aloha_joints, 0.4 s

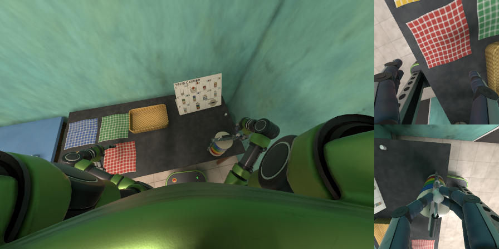R joints 38 -19 135 30 -90 135, 336 -348 312, -1 0 -100, -97 -26 1, 9, tips 0 -13 145, 12 13 147, -12 13 147. L joints 61 -10 114 40 -95 105, 298 471 229, 0 0 -100, 94 -35 0, 126, tips 0 75 145, 12 -74 147, -12 -74 147. Torso joints 843. Base. Camera 93 -6 1027, 43 -5 -90, -11 -99 0
[1.070, -0.176, 1.983, 0.694, -1.658, 1.835, 1.00, 0.000, 0.075, 0.145, 0.012, -0.074, 0.147, -0.012, -0.074, 0.147, 0.658, -0.325, 2.358, 0.532, -1.574, 2.350, 0.07, 0.000, -0.013, 0.145, 0.012, 0.013, 0.147, -0.012, 0.013, 0.147, 0.843, 0.000, 0.000, 0.000]

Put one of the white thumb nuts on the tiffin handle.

[1.071, -0.176, 1.983, 0.694, -1.658, 1.835, 1.00, 0.000, 0.075, 0.145, 0.012, -0.074, 0.147, -0.012, -0.074, 0.147, 0.642, -0.298, 2.333, 0.513, -1.604, 2.376, 0.00, 0.000, -0.003, 0.141, 0.012, 0.005, 0.144, -0.012, 0.004, 0.143, 0.843, 0.000, 0.000, 0.000]
